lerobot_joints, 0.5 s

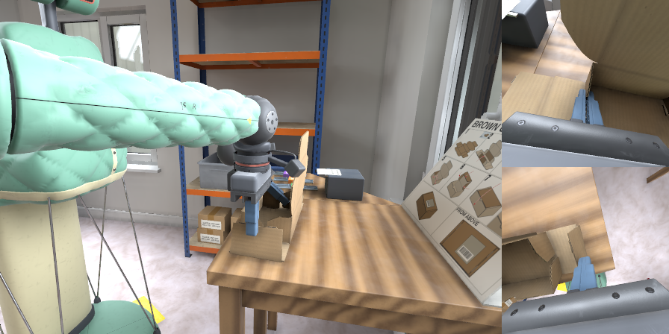R joints 90 50 -97 117 87 -84 70, 685 -187 865, 0 0 -100, -5 -100 0, 0. L joints 83 41 -103 127 23 -79 95, 716 76 832, 77 -4 -64, -5 -100 0, 3. Torso joints 589. Base. Camera 802 -664 1110, -24 94 -24, 97 25 1
{"right_j1.pos": 90.1, "right_j2.pos": 49.6, "right_j3.pos": -96.8, "right_j4.pos": 116.7, "right_j5.pos": 86.6, "right_j6.pos": -83.6, "right_j7.pos": 70.1, "right_grip.pos": 0, "left_j1.pos": 82.5, "left_j2.pos": 41.2, "left_j3.pos": -103.3, "left_j4.pos": 127.2, "left_j5.pos": 22.6, "left_j6.pos": -79.5, "left_j7.pos": 95.5, "left_grip.pos": 2, "t1.pos": 588.8, "forward.pos": 0.0, "left.pos": 0.0, "turn_left.pos": 0.0}

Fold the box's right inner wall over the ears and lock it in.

{"right_j1.pos": 86.9, "right_j2.pos": 50.3, "right_j3.pos": -97.8, "right_j4.pos": 116.2, "right_j5.pos": 83.3, "right_j6.pos": -81.2, "right_j7.pos": 69.3, "right_grip.pos": 0, "left_j1.pos": 82.5, "left_j2.pos": 41.0, "left_j3.pos": -103.3, "left_j4.pos": 127.1, "left_j5.pos": 22.6, "left_j6.pos": -79.6, "left_j7.pos": 95.5, "left_grip.pos": 0, "t1.pos": 589.0, "forward.pos": 0.0, "left.pos": -0.1, "turn_left.pos": 0.0}
